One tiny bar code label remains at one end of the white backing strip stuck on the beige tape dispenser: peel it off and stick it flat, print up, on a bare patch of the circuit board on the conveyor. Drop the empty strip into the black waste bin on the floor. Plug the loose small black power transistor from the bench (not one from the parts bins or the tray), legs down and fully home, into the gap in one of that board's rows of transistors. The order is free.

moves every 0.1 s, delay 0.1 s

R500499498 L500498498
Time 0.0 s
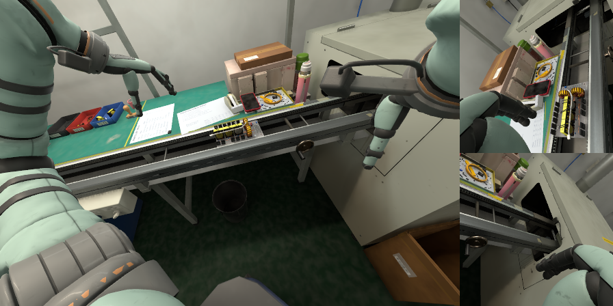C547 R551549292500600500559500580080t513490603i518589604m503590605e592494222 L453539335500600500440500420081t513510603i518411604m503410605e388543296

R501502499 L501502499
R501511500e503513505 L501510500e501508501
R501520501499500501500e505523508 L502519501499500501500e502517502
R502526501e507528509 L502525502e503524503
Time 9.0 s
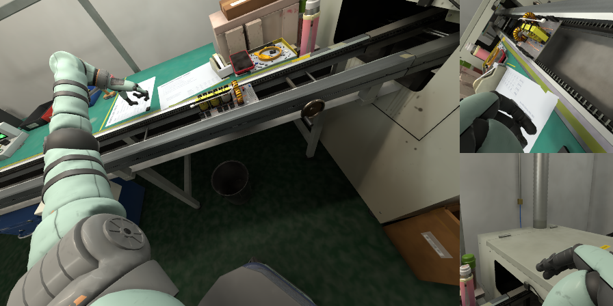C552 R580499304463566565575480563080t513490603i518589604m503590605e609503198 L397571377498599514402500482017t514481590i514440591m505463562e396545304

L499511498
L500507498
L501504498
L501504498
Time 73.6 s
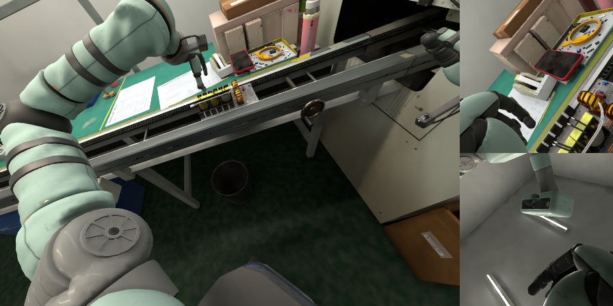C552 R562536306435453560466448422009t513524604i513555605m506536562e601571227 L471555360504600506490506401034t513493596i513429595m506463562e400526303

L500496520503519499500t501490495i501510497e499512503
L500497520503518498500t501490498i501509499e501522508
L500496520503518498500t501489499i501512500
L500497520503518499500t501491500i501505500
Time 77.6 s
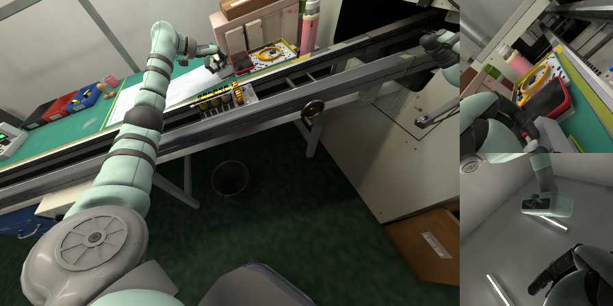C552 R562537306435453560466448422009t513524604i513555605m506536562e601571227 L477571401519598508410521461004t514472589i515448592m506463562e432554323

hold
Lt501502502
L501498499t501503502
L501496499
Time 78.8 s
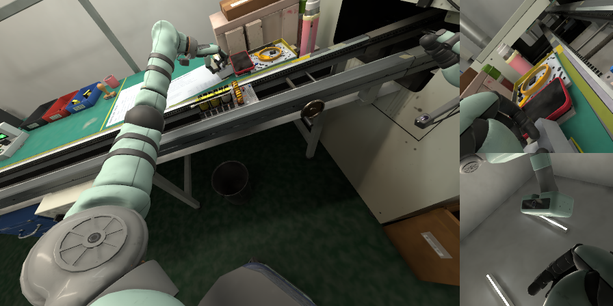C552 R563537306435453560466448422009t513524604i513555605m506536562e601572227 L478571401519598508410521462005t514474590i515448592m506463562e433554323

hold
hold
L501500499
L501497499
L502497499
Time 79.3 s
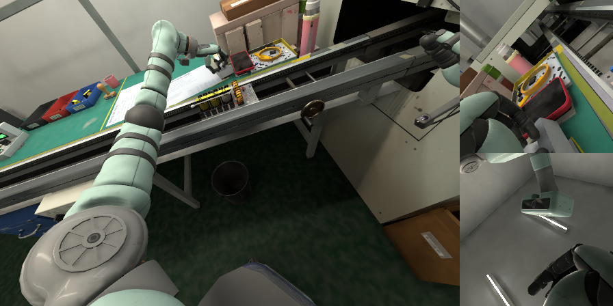C552 R563537306435453560466448422009t513524604i513555605m506536562e601571227 L478571401519598508410520462006t515474590i515448592m506463562e433553323

L502498499t500500501
L502500498
L501502498
L500503498
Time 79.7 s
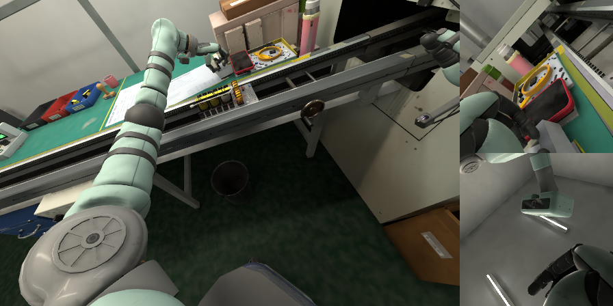C552 R562536306435453559466448422009t513524604i513555605m506536562e601571227 L478571401519598508410521462006t514474591i515448592m506463562e433553323

L500504498
hold
hold
hold
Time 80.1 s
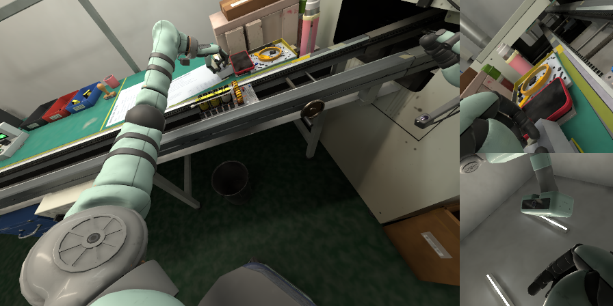C552 R562537306435453559466448422009t513524604i513555605m506536562e601571227 L478571401519598508410521462004t514472590i515448592m506463562e433554323

L503502496
L504502494t501502502
L503502495
Lt502503502
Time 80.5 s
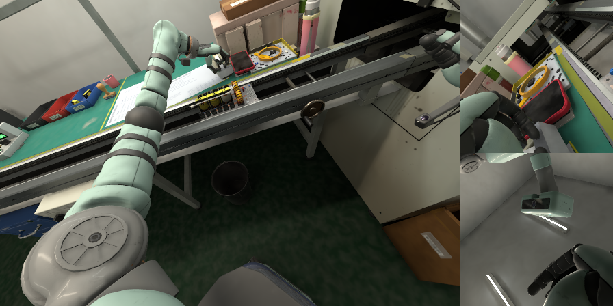C552 R562537306435453560466448422009t513524604i513555605m506536562e601571227 L479571400519598508410521462004t513472590i515448592m506463562e432555323

Lt502504503
hold
Lt503504503
Lt503505503
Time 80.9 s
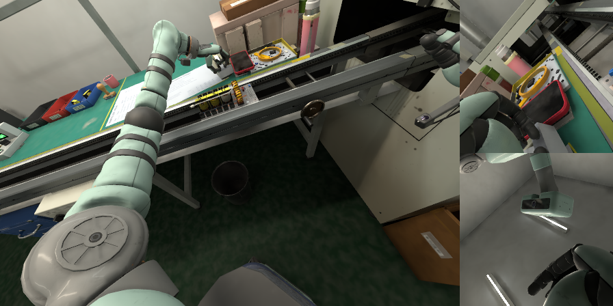C552 R562537306435453560466448422009t513524604i513555605m506536562e601571227 L479571400519598508410521462004t514472590i515448592m506463562e432555323

hold
hold
L500499498t503506503
L500495498
L499496501
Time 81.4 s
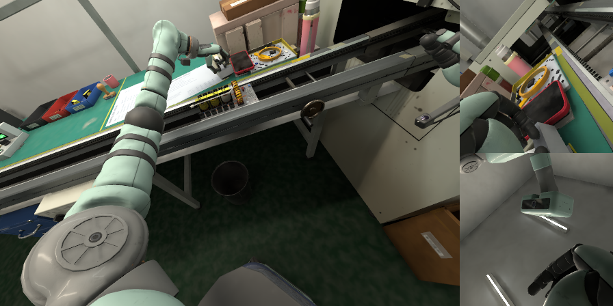C552 R562537306435453560466448422009t513524604i513555605m506536562e601571227 L479571400519598507410520462005t515473591i515448592m506463562e432554323

L497498503t501503502
L498501501t499501501
L499504499t498500500
L499506499t498499500
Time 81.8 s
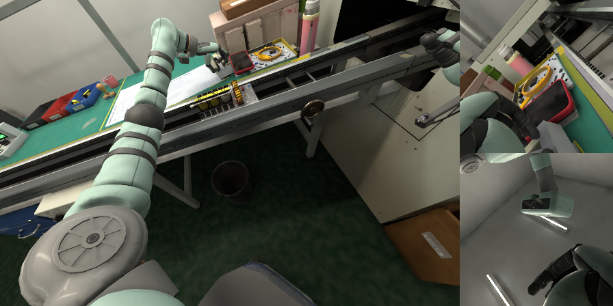C552 R562536306435453559466448422009t513524604i513555605m506536562e601571227 L478570401519598508410521462008t517476592i515448592m506463562e433553323

L500508499t497500500
hold
hold
Lt498503503
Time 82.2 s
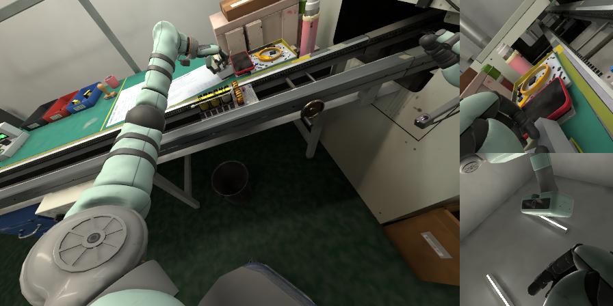C552 R563537306435453559466448422009t513524604i513555605m506536562e601572227 L478572402519598508410521462004t515472589i515448592m506463562e433554324

hold
hold
Lt498504503
L501505498
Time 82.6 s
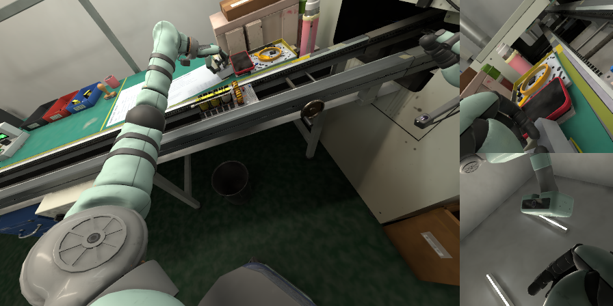C552 R563537306435453559466448422009t513524604i513555605m506536562e601572227 L478572402519598508410521462004t514472589i515448592m506463562e433554324

L502505496
L502504495t500505504
hold
Lt502506504
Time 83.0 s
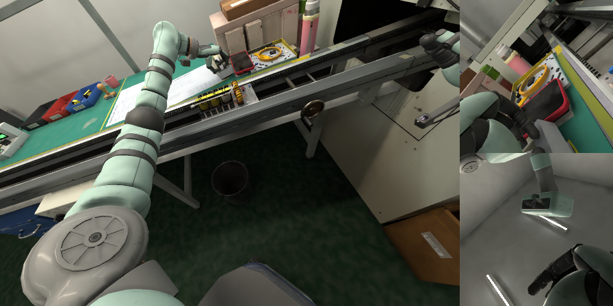C552 R563537306435453559466448422009t513524604i513555605m506536562e601571227 L479572400519598508410521461003t512471588i515448592m506463562e432555323

Lt503507504
Lt504507504
hold
Lt505507504
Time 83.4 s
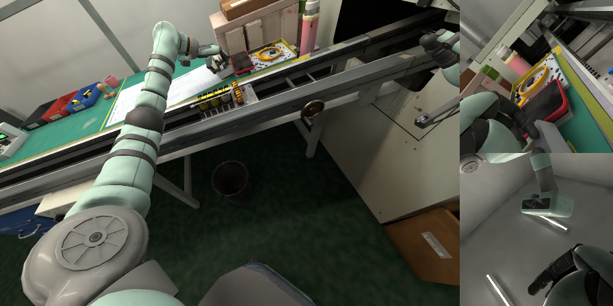C552 R562537306435453559466448422009t513524604i513555605m506536562e601571227 L479572400519598508410521462004t512472588i515448592m506463562e432555323

hold
hold
L501501498
L501497498t505506503
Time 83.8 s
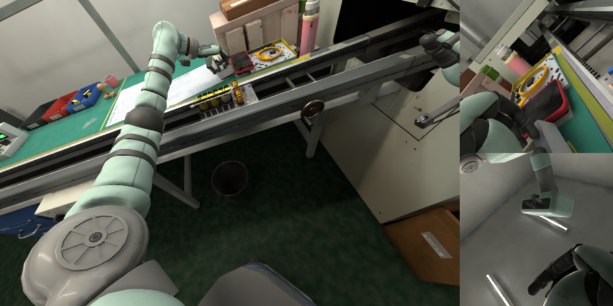C552 R562537306435453559466448422009t513524604i513555605m506536562e601571227 L479572400519598508410520462005t514473588i515448592m506463562e432555323

L500498499t504506503
Lt501503502
Lt500502502
Lt499501502
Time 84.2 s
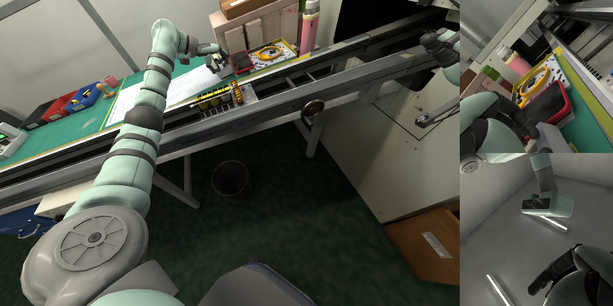C552 R562536306435453559466448422009t513524604i513555605m506536562e601571227 L479571400519598507410520462008t518476590i515448592m506463562e432554323

Lt498501501
L500500498t498500500
L500499498t498500500
L500497498t498500500
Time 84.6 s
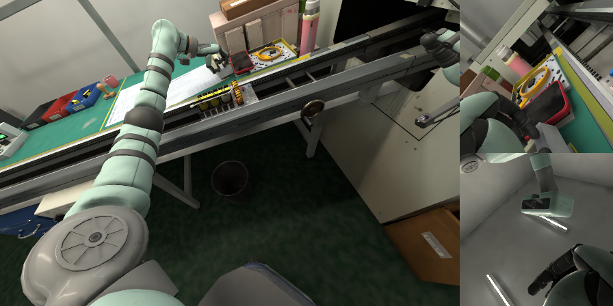C552 R562537306435453559466448422009t513524604i513555605m506536562e601571227 L479571400519598508410521461007t516475590i515448592m506463562e432554323

L500494499t498500500
L500493499t499499500
L499495499
L498497500
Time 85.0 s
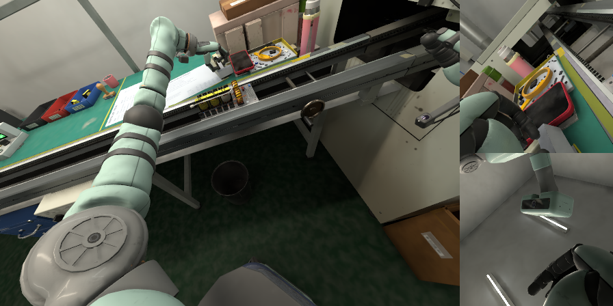C552 R562536306435453559466448422009t513524604i513555605m506536562e601571226 L478569400519598508410521461006t514474591i515448592m506463562e432554323

L497498501
L498499500
L500499499
hold
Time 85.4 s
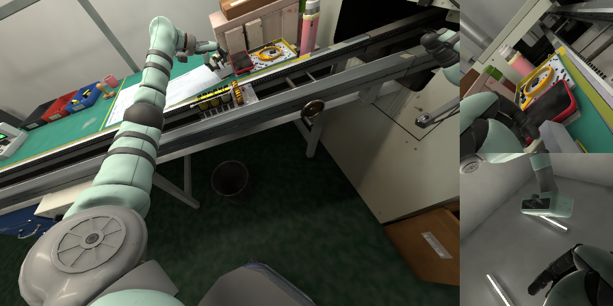C552 R562536306435453559466448422009t513524604i513555605m506536562e601571226 L478569401519598508410521461006t514474591i515448592m506463562e433552323

hold
L500500498
L500502498
L500503497
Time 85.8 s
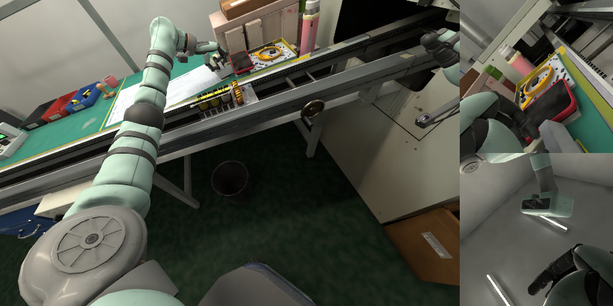C552 R562537306435453559466448422009t513524604i513555605m506536562e601571226 L478570401519598508410521461006t514474591i515448592m506463562e433553323

L500502497
hold
hold
hold
hold
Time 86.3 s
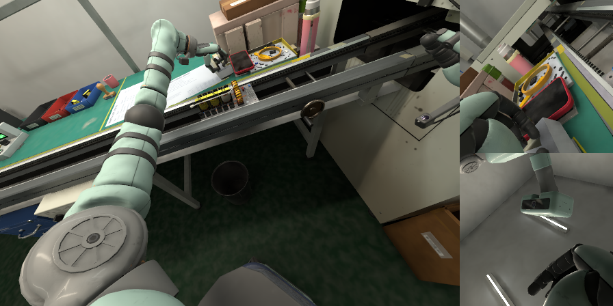C552 R562537306435453559466448422009t513524604i513555605m506536562e601571226 L478571401519598508410521461006t514474590i515448592m506463562e433553323

hold
L500499498
hold
L501499498
Lt501500500
hold
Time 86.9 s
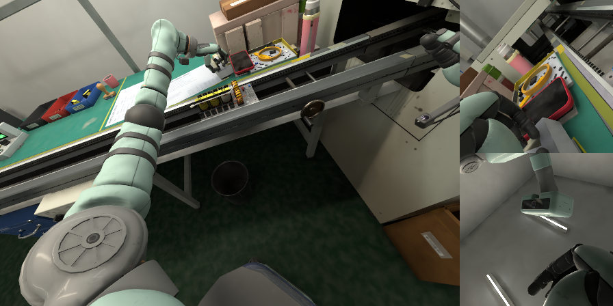C552 R562537306435453559466448422009t513524604i513555605m506536562e601571227 L478571401519598508410521461005t514473590i515448592m506463562e433553323

hold
L501499495
L503499493t500500501
L502498494
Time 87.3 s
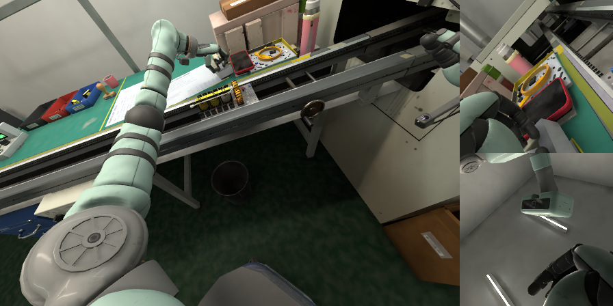C552 R562537306435453559466448422009t513524604i513555605m506536562e601571227 L478571400519598508410521462005t515473590i515448592m506463562e432554323

Lt500501501
hold
hold
L486494494t500502501
L470490489
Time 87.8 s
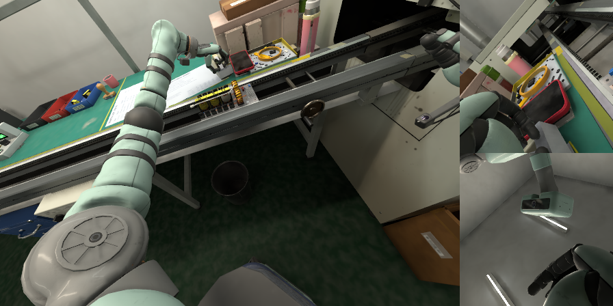C552 R562537306435453560466448422009t513524604i513555605m506536562e601571226 L478571399519598507410521462005t515473590i515448592m506463562e429555322

L462492486t500501500
L462495486
L477497491t500499500
L493498496
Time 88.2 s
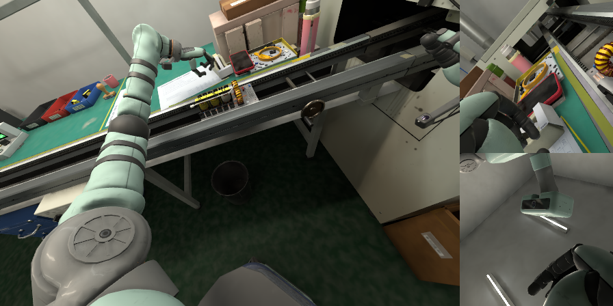C552 R562536306435453559466448422009t513524604i513555605m506536562e602571226 L464568395519598508410521461006t515474591i515448592m506463562e419555318

hold
hold
Li502506502
Li503503504
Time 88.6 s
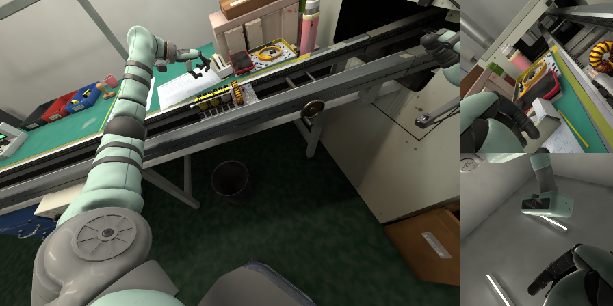C552 R562537306435453560466448422009t513524604i513555605m506536562e601571226 L462568395519598508410521461005t515473591i515448592m506463562e418555318

Li502493506
Li501491506
Li500483505
Li500485504
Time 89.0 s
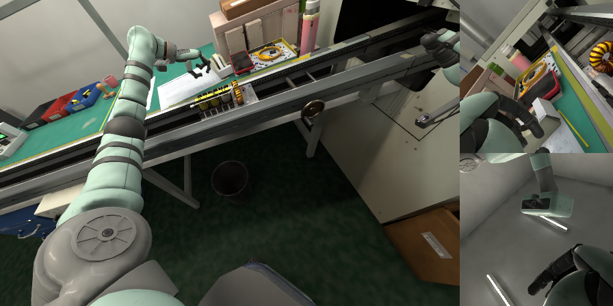C552 R562537306435453560466448422009t513524604i513555605m506536562e601571226 L462568395519598508410521461007t515473591i518443599m506463562e418555318

Li500487503
Li500491502
Li500492502
Li500492501
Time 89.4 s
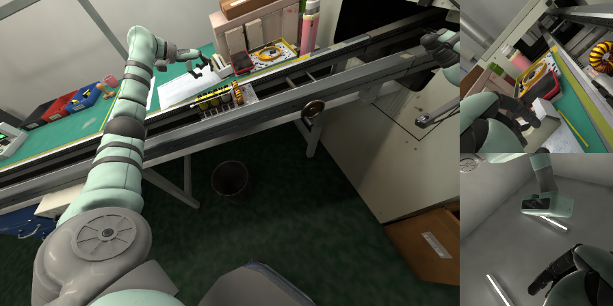C552 R562537306435453559466448422009t513524604i513555605m506536562e601571226 L462568395519598508410521461016t515473591i518427603m506463562e418555318

Li500493501
Li500493500
Li500501502
Li501490499
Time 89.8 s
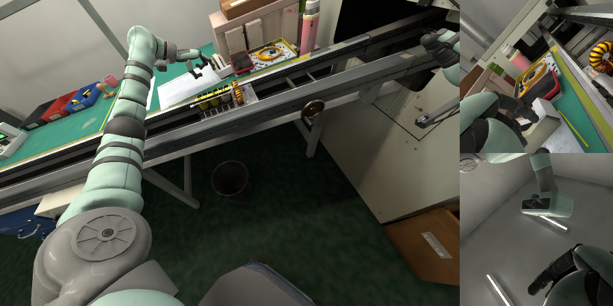C552 R562537306435453559466448422009t513524604i513555605m506536562e601571226 L462568395519598508410521461020t515473591i518418604m506463562e418555318

Li503477491
Li503477490
Li502482489
Li501489493
